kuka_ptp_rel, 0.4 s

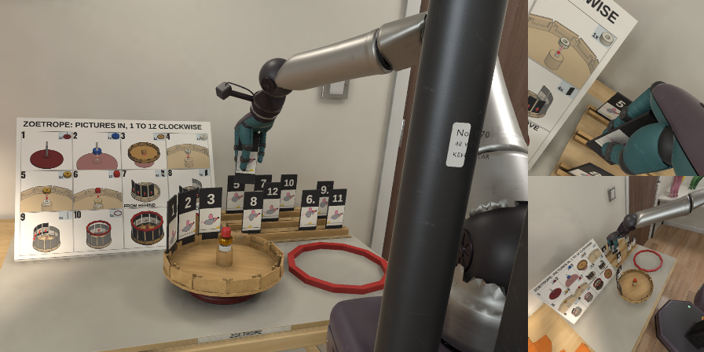R joints 2 46 48 75 -57 41 44, 651 290 200, -1 5 -100, 96 29 1, 0, tips 15 38 125, 22 53 127, 4 52 125, -13 49 122, -28 49 110. Torso joints 667. Base. Camera -407 314 460, 96 -7 -26, -5 -100 8

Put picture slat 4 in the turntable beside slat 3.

PTP_REL {A1 -6.61, A2 -12.42, A3 -7.88, A4 17.71, A5 -4.63, A6 -3.79, A7 30.06}
GRIP(0.0)
